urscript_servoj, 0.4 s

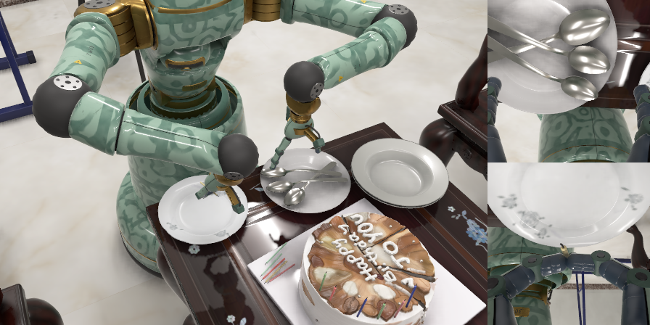R joints 120 31 -111 97 -61 90 -40, 404 -94 95, -47 -7 -88, 17 -99 -1, 0, tips 0 -6 85, 0 4 85. L joints 108 41 -90 121 87 -90 170, 404 82 105, 0 0 -100, 0 -100 0, 83, tips 0 50 96, 0 -49 97. Torso joints 32. Camera 944 -296 728, -64 32 -70, 45 90 0
servoj([2.0883, 0.5359, -1.9427, 1.6899, -1.0671, 1.5658, -0.6902]) # right
rq_move(255) # right
set_thumb([0.000, -0.006, 0.085]) # right
set_index([0.000, 0.004, 0.085]) # right
servoj([1.8848, 0.7101, -1.5662, 2.1071, 1.5240, -1.5667, 2.9688]) # left
rq_move(0) # left
set_thumb([0.000, 0.050, 0.096]) # left
set_index([0.000, -0.049, 0.097]) # left
set_torso([0.032])

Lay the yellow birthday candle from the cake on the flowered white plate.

servoj([1.9750, 0.5243, -1.9877, 1.6820, -1.1091, 1.5228, -0.6984]) # right
set_thumb([0.000, -0.002, 0.082]) # right
set_index([0.000, -0.002, 0.081]) # right
